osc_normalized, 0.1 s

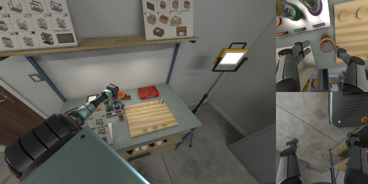R 74 -277 641, 14 -4 -99, 5 100 -4, 126, tips 0 -75 146, 12 74 147, -12 74 147. L 429 498 1011, 0 1 -100, 62 -79 0, 63, tips 0 41 145, 12 -39 146, -12 -39 147. Base. Head 35 43. Camera 119 50 1699, 60 42 -69, 57 -82 0

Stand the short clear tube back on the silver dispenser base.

[-0.002, 0.000, -0.001, 0.000, 0.000, 0.000, -1.00, 0.000, 0.000, 0.000, 0.000, 0.000, 0.000, 0.000, 0.000, 0.000, 0.006, -0.037, -0.007, 0.001, -0.002, -0.037, 0.00, 0.000, 0.000, 0.000, 0.000, 0.000, 0.000, 0.000, 0.000, 0.000, 0.000, 0.000, 0.000, 0.000, 0.000]
